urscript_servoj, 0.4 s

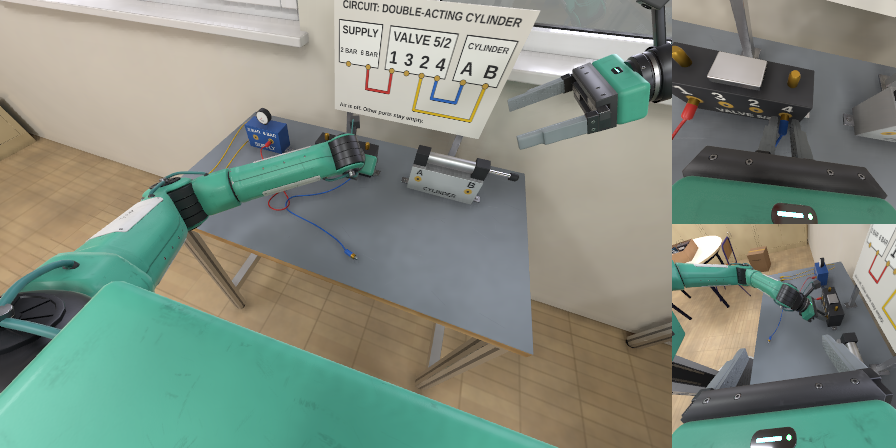R joints 65 36 -33 97 -71 89 -33, 590 -127 343, -5 82 -56, 100 4 -4, 110. L joints 57 33 -65 96 -153 70 57, 742 158 54, 70 -3 -71, -4 -100 0, 19. Torso joints 586. Base. Camera 128 24 570, 58 20 -79, 33 -95 0
servoj([1.1398, 0.6270, -0.5780, 1.6927, -1.2346, 1.5534, -0.5762]) # right
rq_move(0) # right
servoj([0.9992, 0.5822, -1.1410, 1.6721, -2.6728, 1.2256, 0.9883]) # left
rq_move(211) # left
set_torso([0.586])
set_base([0.000, 0.000, 0.0000])

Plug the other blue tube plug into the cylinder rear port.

servoj([1.0003, 0.5830, -1.1404, 1.6727, -2.6704, 1.2273, 0.9871]) # left
rq_move(196) # left
set_base([0.000, 0.000, 0.0002])
